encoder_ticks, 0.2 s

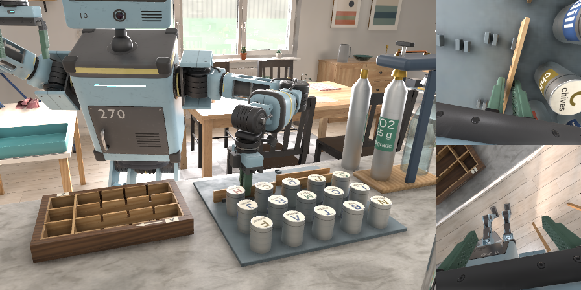R joints 155 42 -81 104 -47 115 -105, 345 -198 390, 0 0 -100, 0 -100 0, 110. L joints 98 77 -77 113 87 -90 -34, 422 410 36, -1 -1 -100, 94 34 -1, 14. Torso joints 434. Base. Camera 1319 356 505, -94 -2 -35, -3 100 1
3814,2526,1128,3232,1510,3355,848,110,3166,2922,1172,3339,3034,1028,1662,14,434,0,0,2048

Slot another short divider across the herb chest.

3814,2526,1128,3232,1510,3355,848,110,3166,2923,1172,3339,3034,1028,1662,0,434,0,0,2048
